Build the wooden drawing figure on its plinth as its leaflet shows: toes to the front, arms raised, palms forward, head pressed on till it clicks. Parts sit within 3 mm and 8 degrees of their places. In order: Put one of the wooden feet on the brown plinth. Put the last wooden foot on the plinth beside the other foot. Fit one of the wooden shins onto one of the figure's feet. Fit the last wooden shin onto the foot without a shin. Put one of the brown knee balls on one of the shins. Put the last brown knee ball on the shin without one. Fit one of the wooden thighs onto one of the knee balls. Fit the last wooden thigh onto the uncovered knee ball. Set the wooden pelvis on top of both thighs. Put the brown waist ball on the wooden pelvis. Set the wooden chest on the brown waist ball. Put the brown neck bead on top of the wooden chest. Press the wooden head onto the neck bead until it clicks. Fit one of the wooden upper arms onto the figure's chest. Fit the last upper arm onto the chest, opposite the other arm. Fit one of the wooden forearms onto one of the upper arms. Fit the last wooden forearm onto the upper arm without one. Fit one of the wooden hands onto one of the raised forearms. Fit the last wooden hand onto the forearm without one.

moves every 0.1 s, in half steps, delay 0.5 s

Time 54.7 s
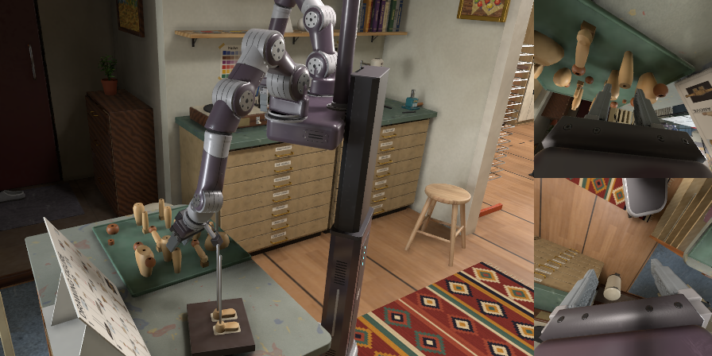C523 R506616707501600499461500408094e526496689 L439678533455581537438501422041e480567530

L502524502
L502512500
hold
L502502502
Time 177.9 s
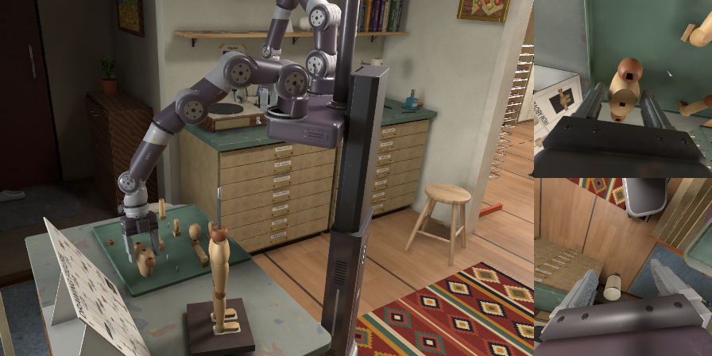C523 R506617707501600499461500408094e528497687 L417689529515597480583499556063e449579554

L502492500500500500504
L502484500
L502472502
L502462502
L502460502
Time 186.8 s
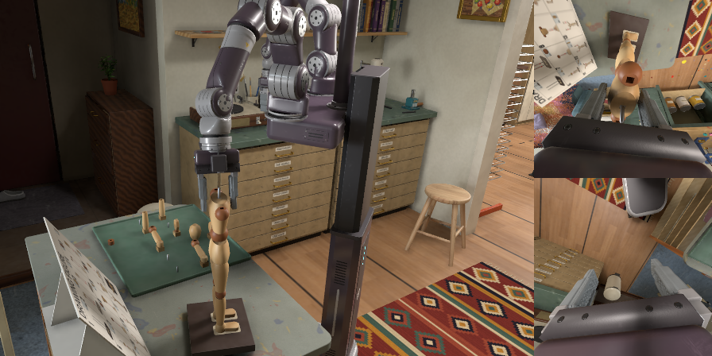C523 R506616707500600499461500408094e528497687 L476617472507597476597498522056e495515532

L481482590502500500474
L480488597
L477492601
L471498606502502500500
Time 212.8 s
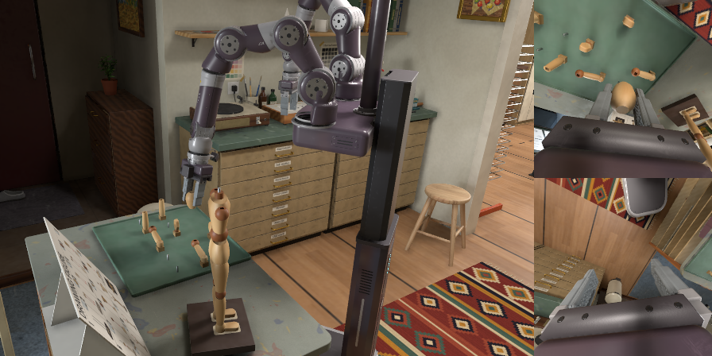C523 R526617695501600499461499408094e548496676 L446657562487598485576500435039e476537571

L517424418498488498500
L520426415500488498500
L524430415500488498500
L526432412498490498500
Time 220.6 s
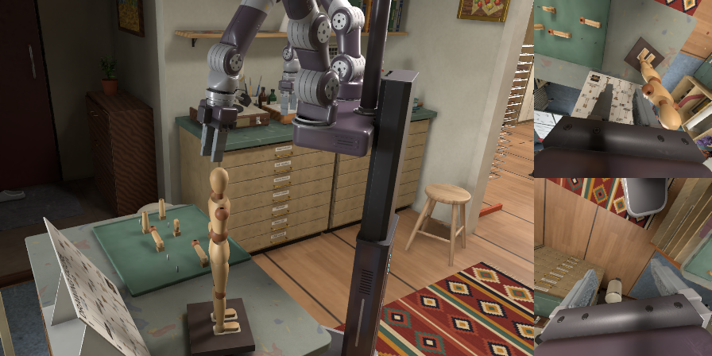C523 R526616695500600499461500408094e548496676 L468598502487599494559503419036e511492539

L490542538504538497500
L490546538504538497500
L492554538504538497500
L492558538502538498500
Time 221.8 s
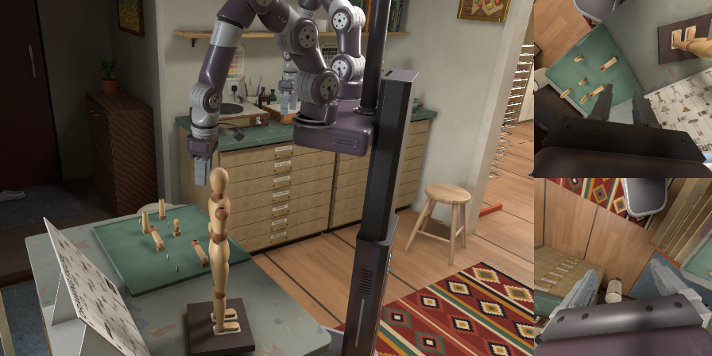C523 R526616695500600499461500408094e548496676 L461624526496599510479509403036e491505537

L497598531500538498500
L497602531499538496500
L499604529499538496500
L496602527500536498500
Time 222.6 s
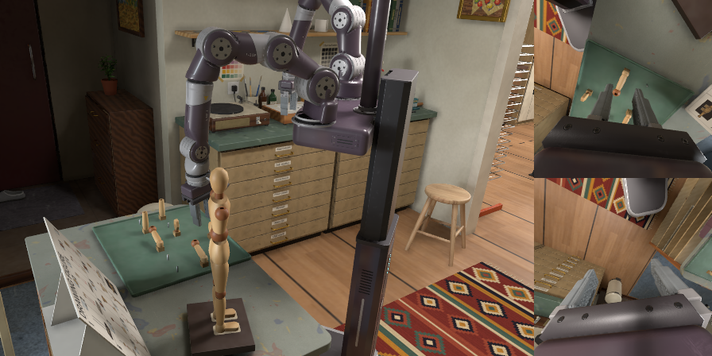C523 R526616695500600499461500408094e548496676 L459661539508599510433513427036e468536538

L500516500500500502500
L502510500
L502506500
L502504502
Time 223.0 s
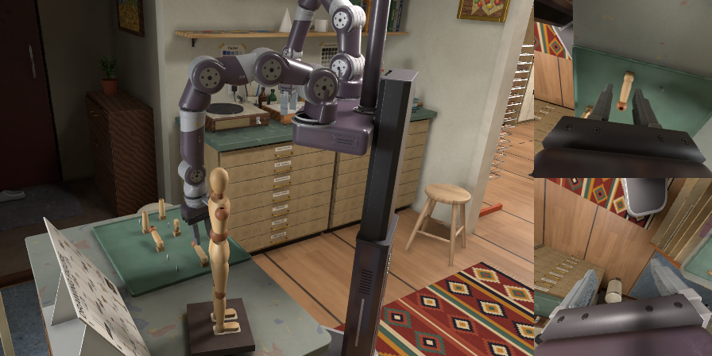C523 R526616695500600499461500408094e548496676 L458682544513599508418515445036e462555542

L500504502
hold
hold
hold
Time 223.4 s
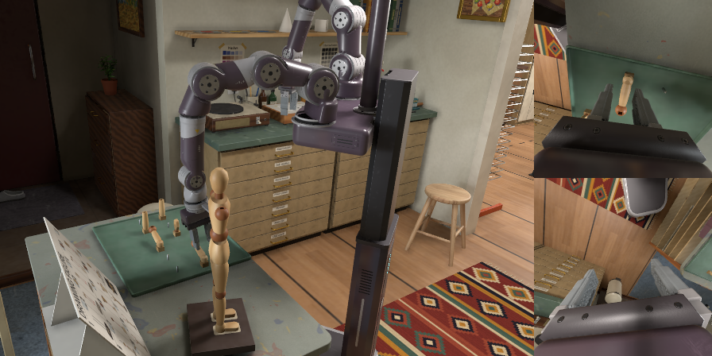C523 R526617695500600499461500408094e548496676 L458685544513599508418515445036e461559542

hold
L502518498496500499500
L499536496493502497500
L502546498493502497500
L500544500496500499500
L502536500
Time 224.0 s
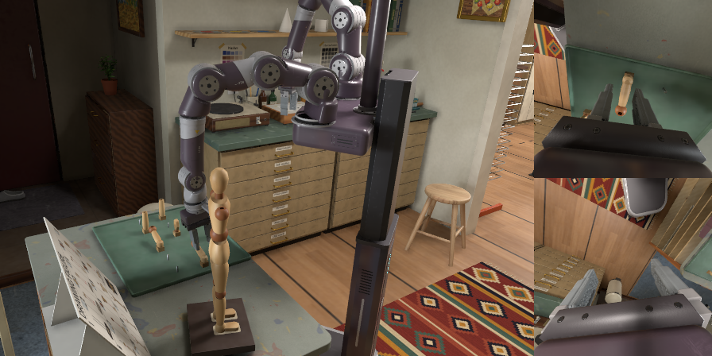C523 R526617695501600499461500408094e548496676 L458685544512599508418515445036e461560543

L502524500
L504512499
hold
L502502502
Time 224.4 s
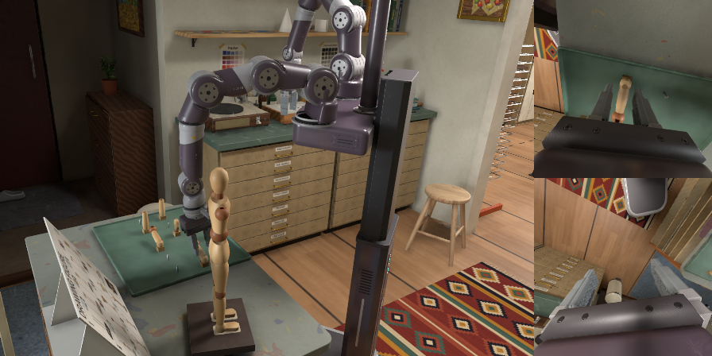C523 R526617695501600499461500408094e548496676 L458691544514599504417514445036e461566544

L502502502500500500474
hold
hold
hold
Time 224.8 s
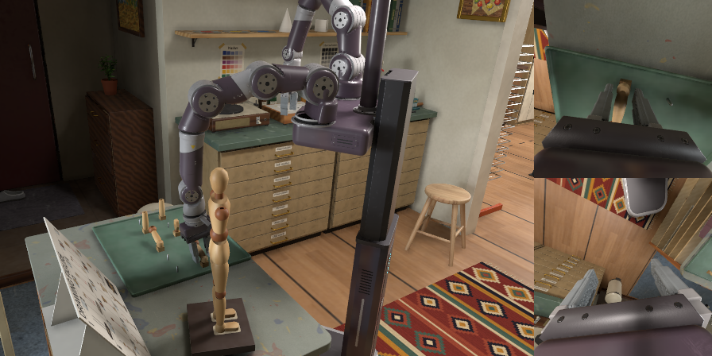C523 R526617695501600499461500408094e548496676 L458696543515599504418514445036e461571544

L502500500
L502494500
L502484500
L502470500
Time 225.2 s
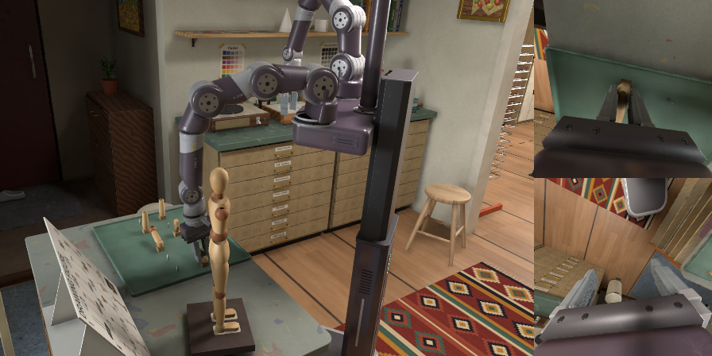C523 R526617695501600499461500408094e548496676 L458696544515599504418514445022e461571544

L502460500
L502462502
L502468502
L502480500
L502492500
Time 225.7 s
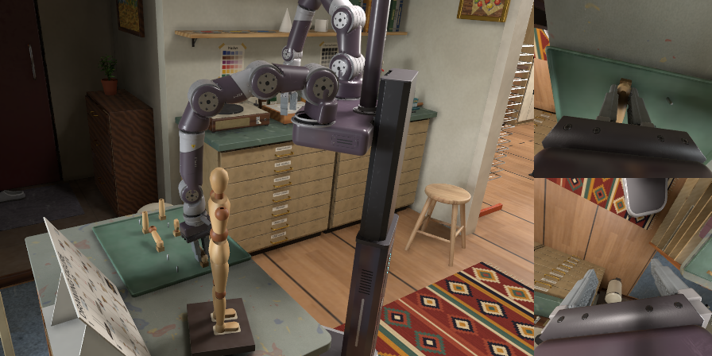C523 R526617695501600499461500408094e548496676 L458695544514599504418514445021e461570544

L502498500
hold
hold
hold
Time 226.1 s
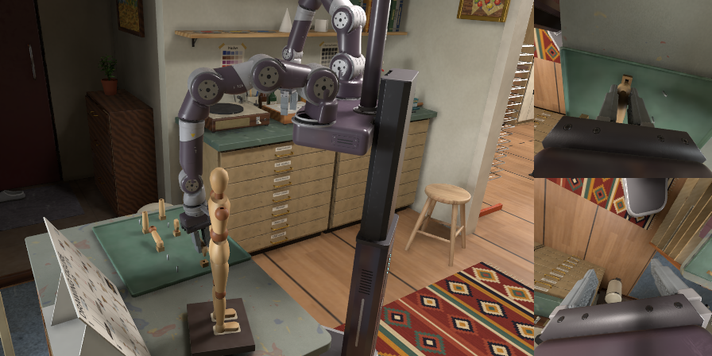C523 R526617695501600499461500408094e548496676 L458687544514599504418514445021e461562544

L492478491498492500500
L484454480496482501500
L474430468496472503500
L469416461496466503500
L466406457496462501500
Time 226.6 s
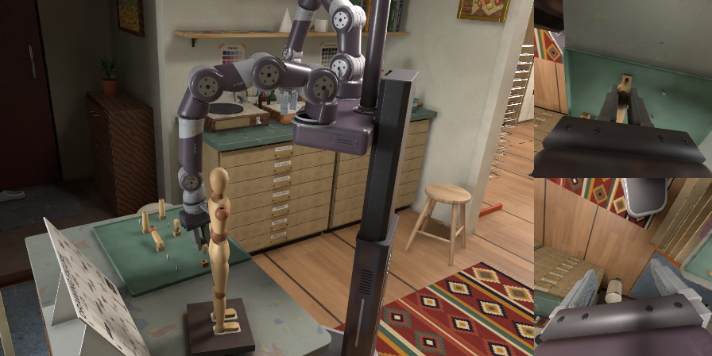C523 R526617695501600499461500408094e548496676 L458686544515599504418514445021e461561544

L468404457496460501500
L470404456496460503500
L478406453496460503500
L492408453498462502500
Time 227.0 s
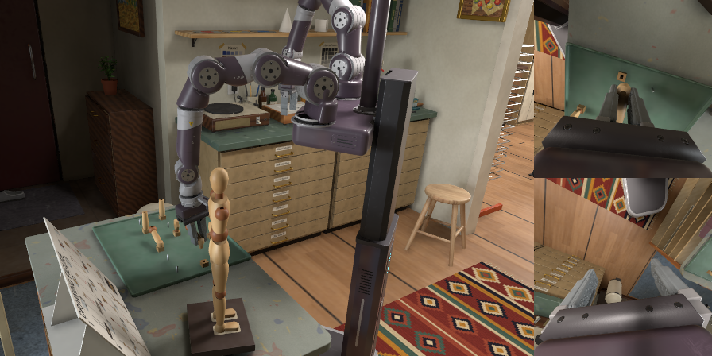C523 R526617695501600499461500408094e548496676 L454677540513599503424512436021e462553542

L504412451500462502500
L516414451500460502500
L522416450501460504500
L526418451501460504500
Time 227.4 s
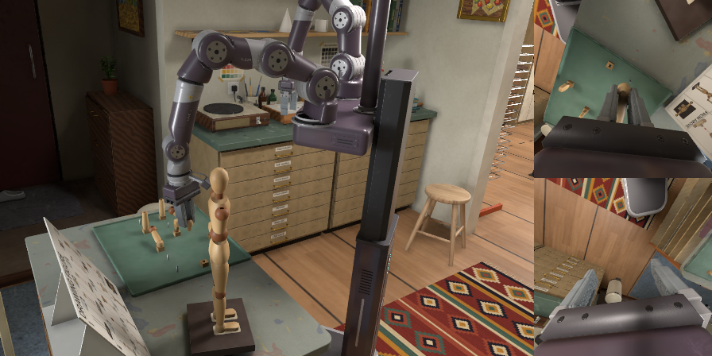C523 R526617695501600499461500408094e548496676 L447657531510599504445509417021e467536538

L530420452501460504500
L533422454503460504500
L535424456503460504500
L539424457502460502500
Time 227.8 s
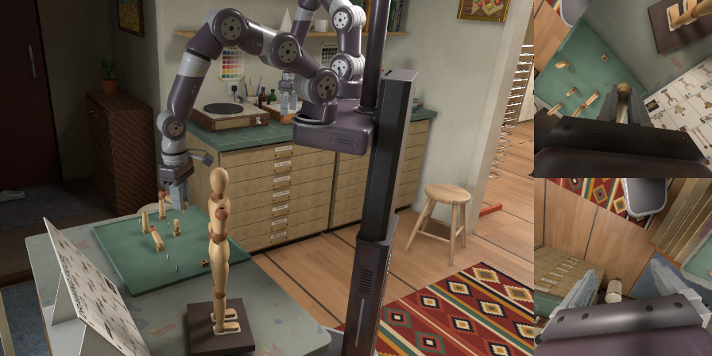C523 R526617695501600499461500408094e548496676 L446641522507600505467507406021e475522534

L546426458500462502500
L550430459501462504500
L554434460503460504500
L558438462502460502500
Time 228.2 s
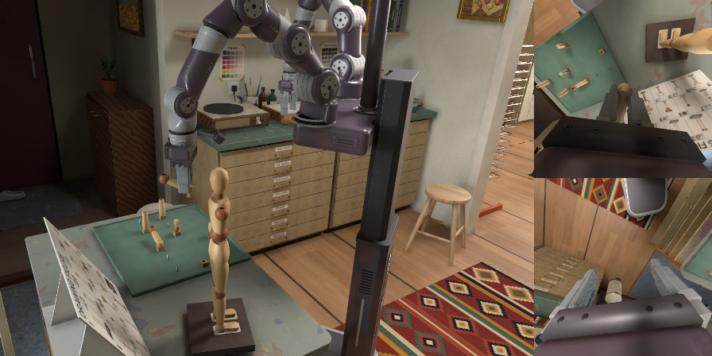C523 R526617695501600499461500408094e548497676 L452622511501600507498507400021e487510531

L560444459502460502500
L562450457500462502500
L563456455500462502500
L565464454500460502500
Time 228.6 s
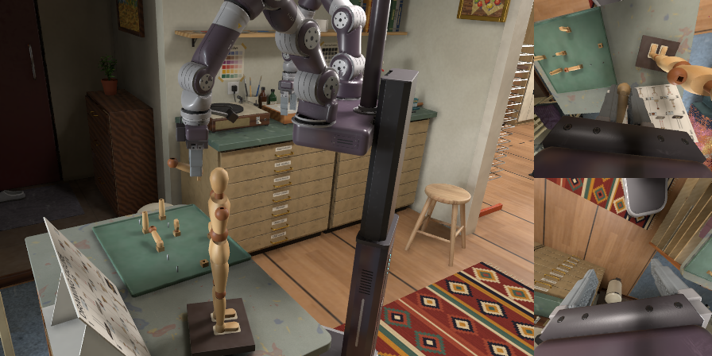C523 R526617695501600499461500408094e548497676 L460606502496600508526508404021e499500531

L567472450500460502500
L565484442500460500500
L561494431500460500500
L558506423498460502500
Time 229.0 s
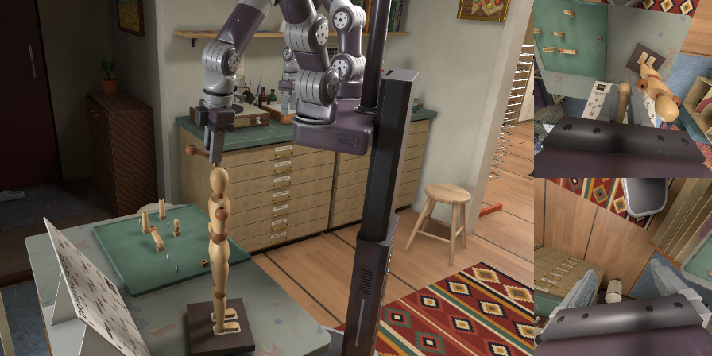C523 R526616695501600499461500408094e548497676 L472594493491599507551511415021e511494532

L555516416498460502500
L552524410499460504500
L549528406497460505500
L540532410496460503500
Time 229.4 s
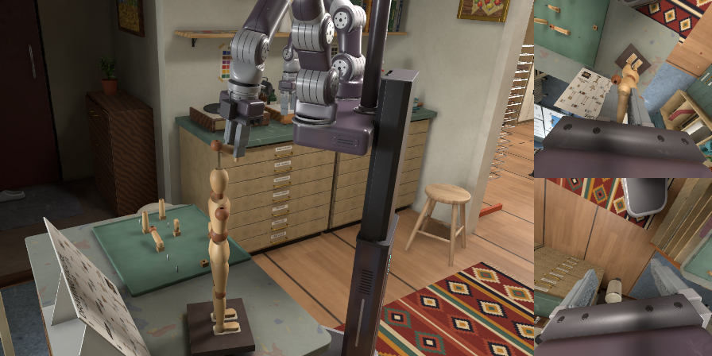C523 R527617695500600499461499408094e548497676 L485588483488599505573512433021e519492530

L525532423498460502500
L491526457504462499500
L458518493507462495500
L433510522509462492500
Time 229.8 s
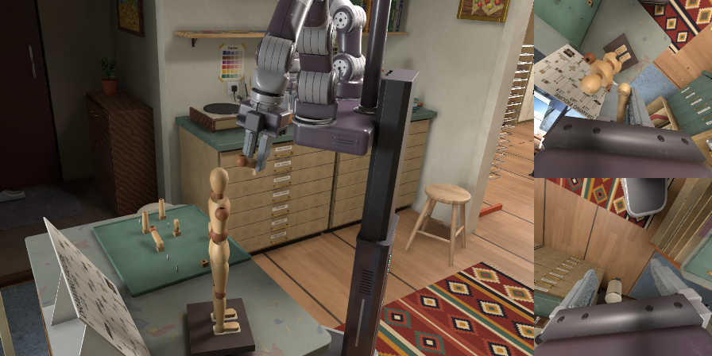C523 R526616695500600499461499408094e548497676 L496590466485599501589514456021e523497521

L423510535509464494500
L427516535508470497500
L442522526506474499500
L462522517502482502500
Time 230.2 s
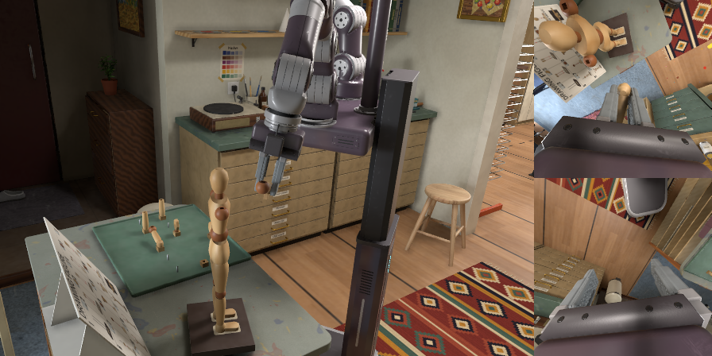C523 R527616695500600499461499408094e548497676 L501595451483599498597516479021e524505510

L481518507500490502500
L491512506500494502500
L495506505
L497504505
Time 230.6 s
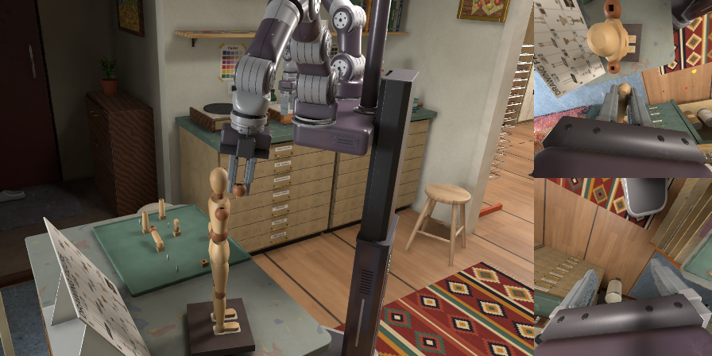C523 R526617695500600499461500408094e548497676 L486598456489599501599511509021e515507511

L498504502498498500500
hold
hold
hold
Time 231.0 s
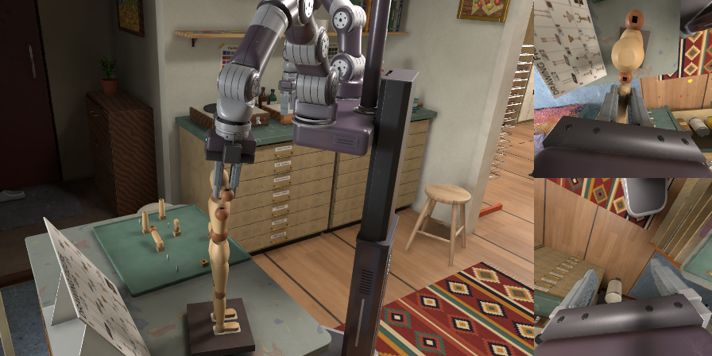C523 R526616695501600499461500408094e548497676 L480602457489599501598511518021e511509511

hold
hold
L503502504
L503506504
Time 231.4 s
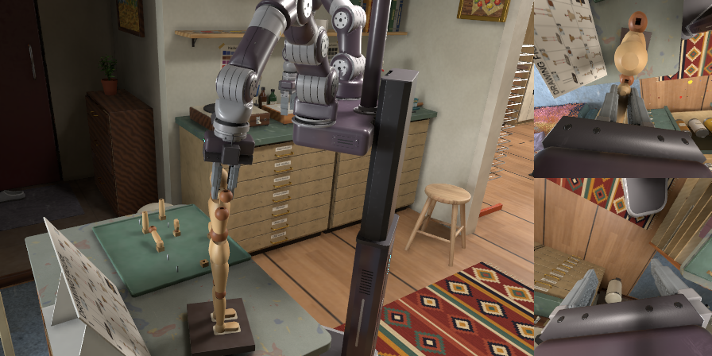C523 R526616695500600499461500408094e548497676 L479602458489599500597511520021e511509511

L503510504502502500500
L503512504
L503512504
L503512504
L501512504
L500512502
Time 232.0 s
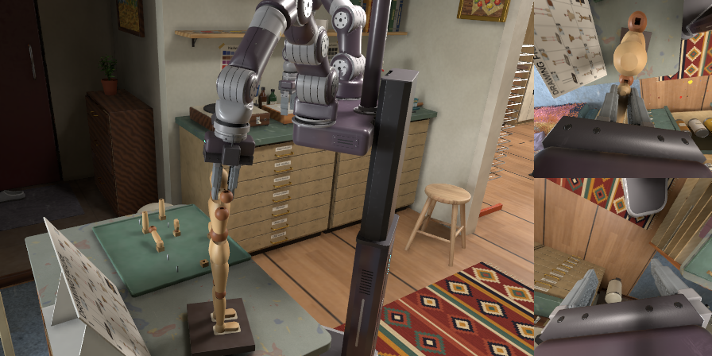C523 R526616695500600499461500408094e548497676 L479603458489599500597511520021e511509511

L502512502
L502512502
L502512502
L500512502
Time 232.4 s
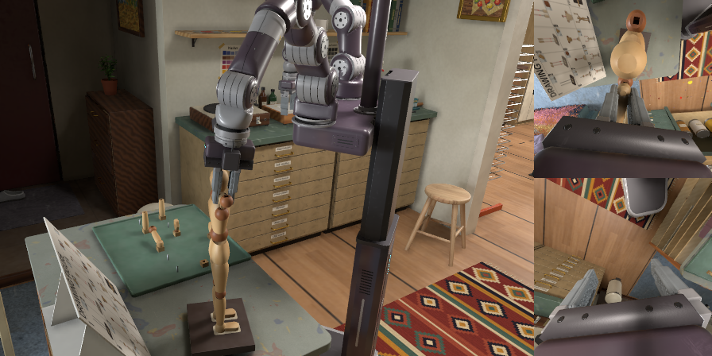C523 R526616695500600499461500408094e548497676 L479606458489599501598511519021e511510510

L500508502
hold
L503502504
hold
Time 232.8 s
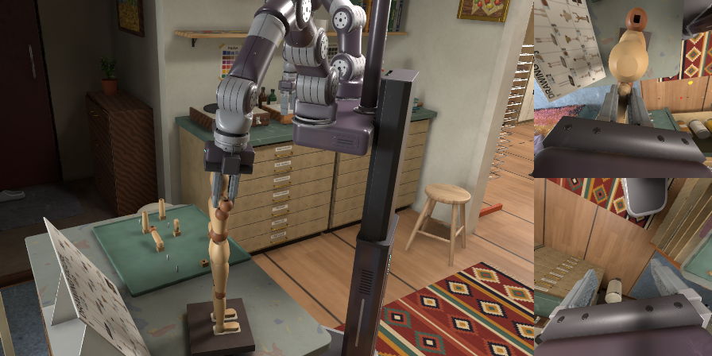C523 R526616695500600499461500408094e548497676 L479608458489599501598511519021e510511509

L502502502
hold
L500502502500500500510
L500502502500500500509
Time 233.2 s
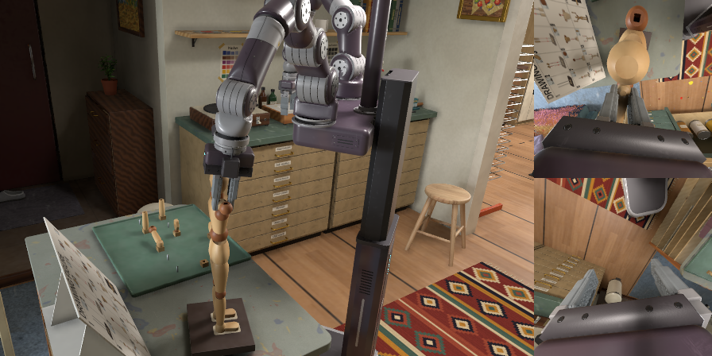C523 R526616695500600499461500408094e548497676 L479609458489599501598511519021e510512509

hold
L502500502
hold
hold
hold
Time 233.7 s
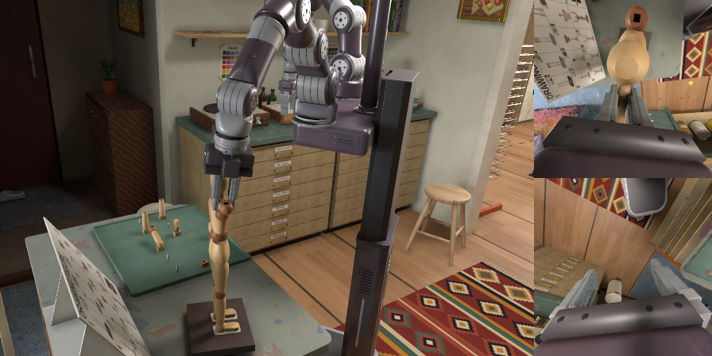C523 R526616695500600499461500408094e548497676 L479609458489599501598511519032e510512509

L504476501
L511450502
L530436507
L551436514
L574442520
L584450526500504500507
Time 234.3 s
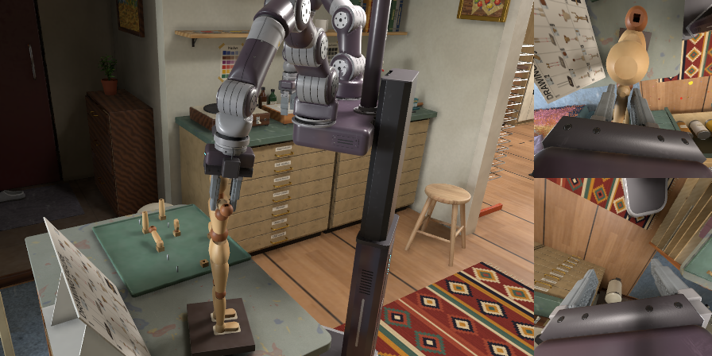C523 R526616695500600499461500408094e548497676 L479609458489599501598511519030e510512509

L555464537500518498500
L512474547500530498500
L476484549502538498500
L457490546502540498500
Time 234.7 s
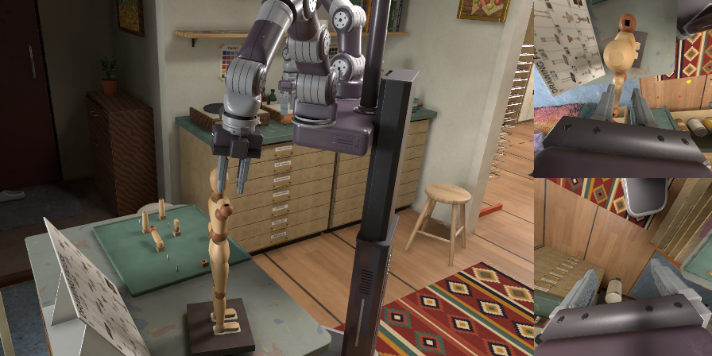C523 R526616695501600499461500408094e548497676 L485598459489599501598511519030e515505513

L451496545500542498500
L451498545500542498500
L453496545500540498500
L455498546500540498500
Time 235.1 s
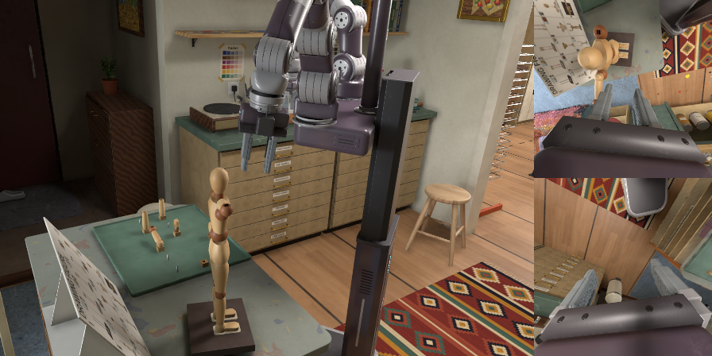C523 R527616695500600499461500408094e548496676 L495589466488599501599511508037e521497521

L455502546500540500500
L453504547500540500500
L453506547500540500500
L455510546500540500500
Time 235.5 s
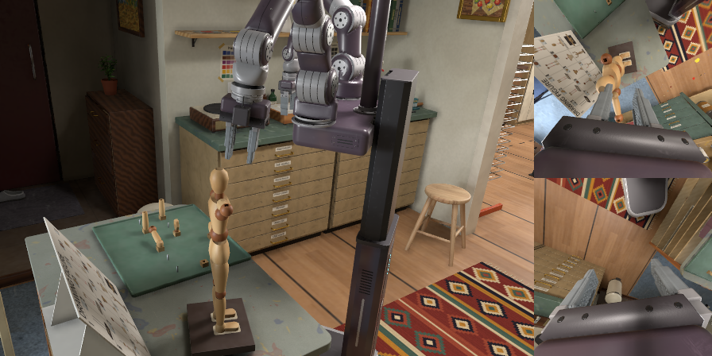C523 R526616695501600499461500408094e548496676 L486587475491600504597510478037e518495526

L455514548498540500500
L455516548498540500500
L458518550500538500500
L458524550500538500500
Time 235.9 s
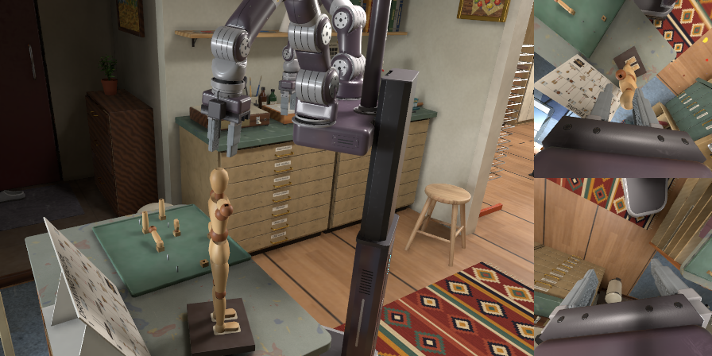C523 R526616695500600499461500408094e548496676 L476587484494600506587508451037e513494530

L458528550498540500500
L460534551498540500500
L460538551500540500500
L462542551500540500500
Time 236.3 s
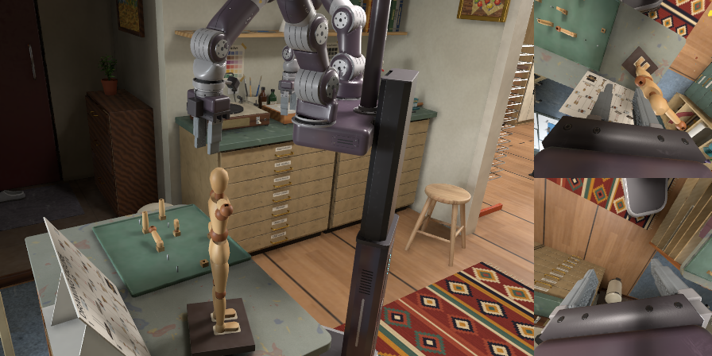C523 R526616695501600499461500408094e548496676 L466590494496600506569507428037e508495533

L462546551498540502500
L462550553498540502500
L463554555498540502500
L463558555498540502500
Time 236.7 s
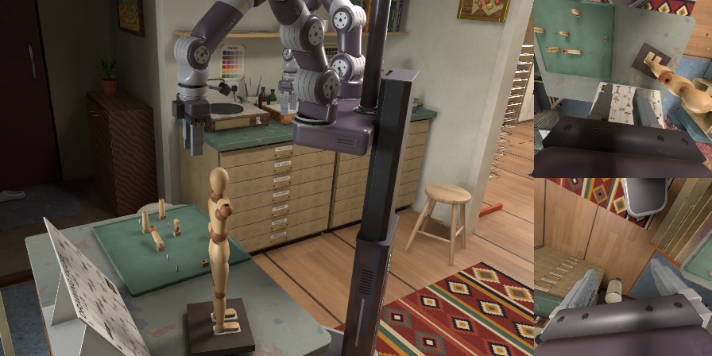C523 R526616695501600499461500408094e548496676 L457595504499600506546506411037e501497536

L465564557498538500500
L465566557498538500500
L465570557500540502500
L467574556500540502500
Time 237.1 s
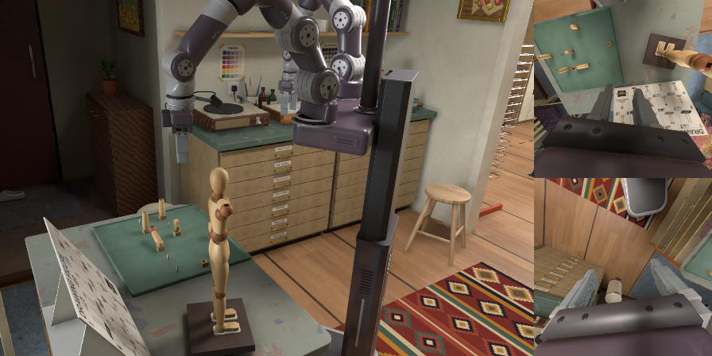C523 R526616695501600499461500408094e548496676 L449603514500600505522505403037e493501539

L469578556498540502500
L469580558498540502500
L469582558499540504500
L467584558499540504500
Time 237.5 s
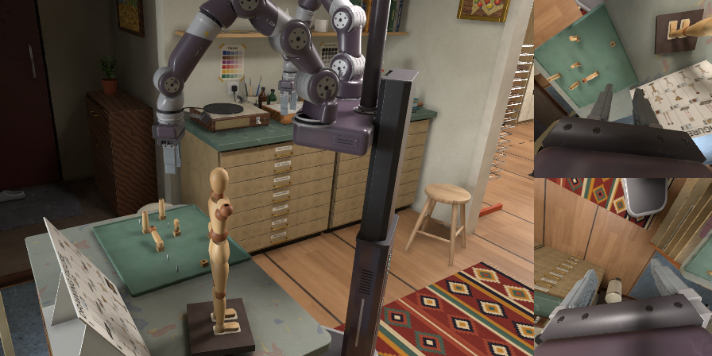C523 R526617695501600499461500408094e548496676 L440617527502600503490503401037e483509543

L470586560498540502500
L470590560500538502500
L472592560500538502500
L473596557499538504500
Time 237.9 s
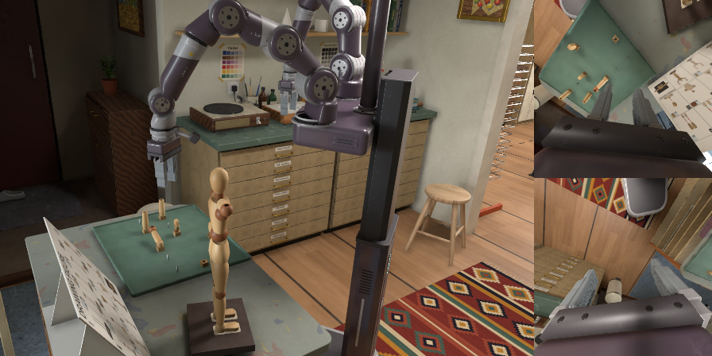C523 R526617695500600499461500408094e548496676 L433633538503600502461503408037e472520548

L476600551499534504500
L481602542501528504500
L487594529500518502500
L492580515500510502500
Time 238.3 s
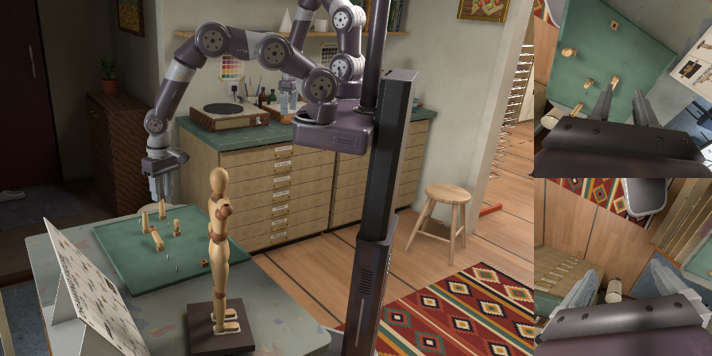C523 R526617695500600499461500408094e548496676 L426651551503600501437502423037e463536555

L497556507
L500534500501502504500
L500518498
L502512500
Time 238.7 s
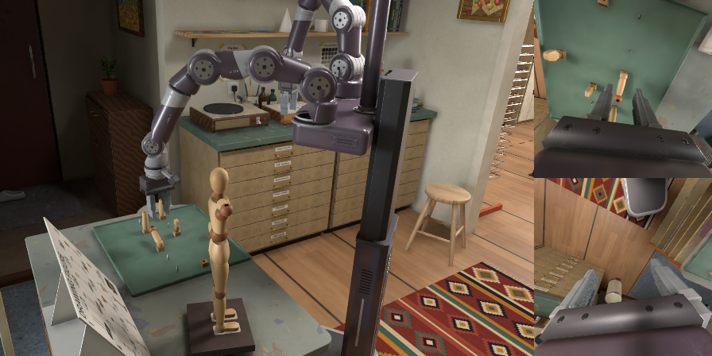C523 R526617695500600499461500408094e548496676 L421671562502600500419501441037e458556563

L502508500
hold
hold
L502502500
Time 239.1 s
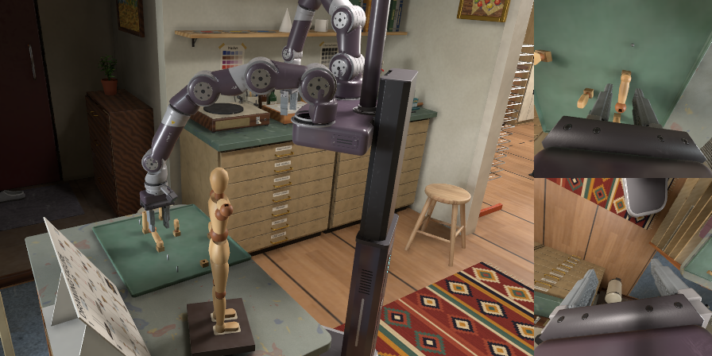C523 R526617695500600499461500408094e548496676 L420683564502600500416501445037e458569564

hold
hold
hold
hold
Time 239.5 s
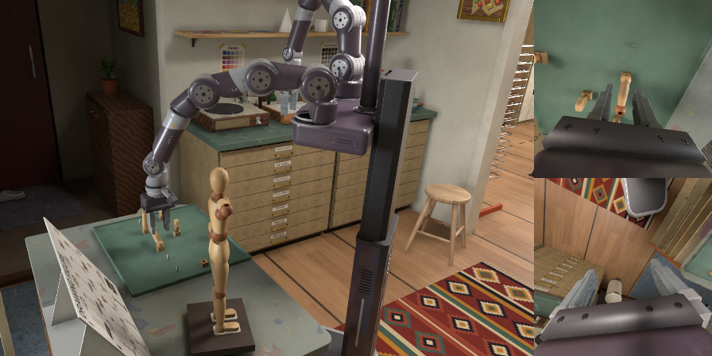C523 R526617695501600499461500408094e548496676 L420685564501600500416500445037e458570564

hold
hold
L502500498
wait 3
L500518498496498499500
L497536496493498497500
L500548498493500495500
L500546498
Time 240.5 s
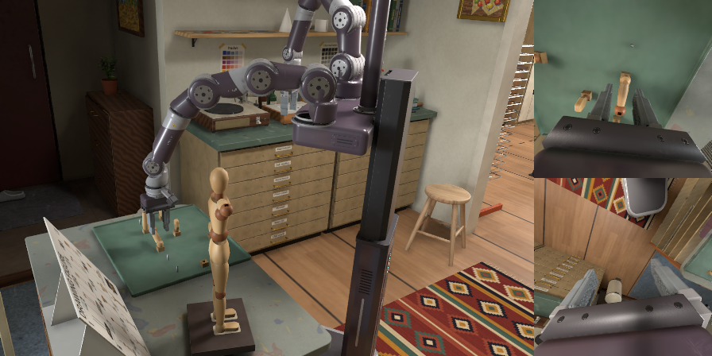C523 R526617695501600499461500408094e548496676 L420685563501600500416500445037e458570564

L500536498
L500524498
L502514500
hold
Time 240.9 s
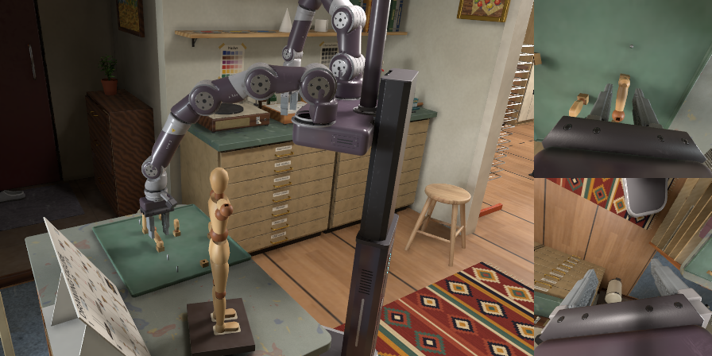C523 R526617695500600499461500408094e548496676 L419690563503600497417500444037e458575565

hold
L502500500500500500473
hold
hold
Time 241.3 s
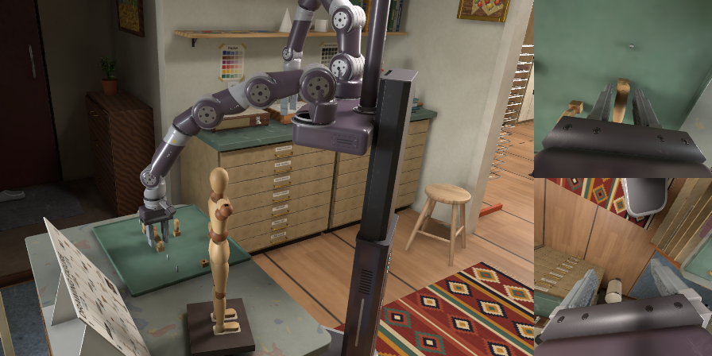C523 R526617695500600499461500408094e548496676 L419696563504600496417501445037e460585565

hold
hold
L502494500
L502484500
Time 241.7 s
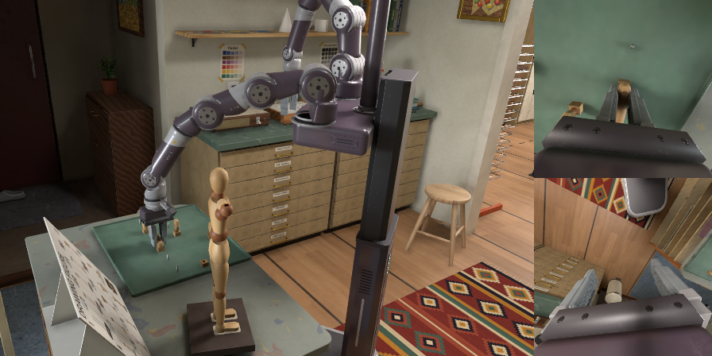C523 R526617695501600499461500408094e548496676 L419697563504600496417501445021e461586565

L502470500
L502462500
L502462500
L502468500
L502480500
L500490500
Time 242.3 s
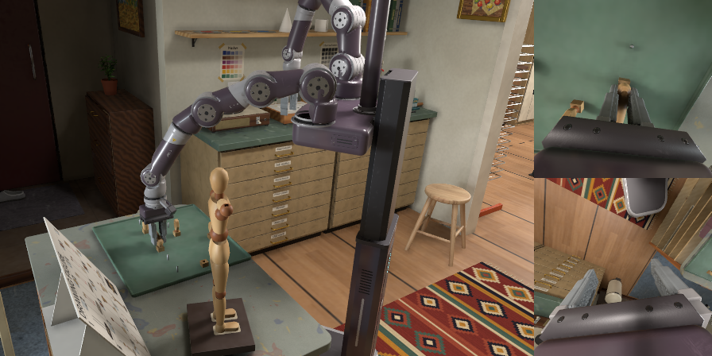C523 R526617695501600499461500408094e548496676 L419695563503600496417500445021e460584565

hold
hold
hold
L502474500
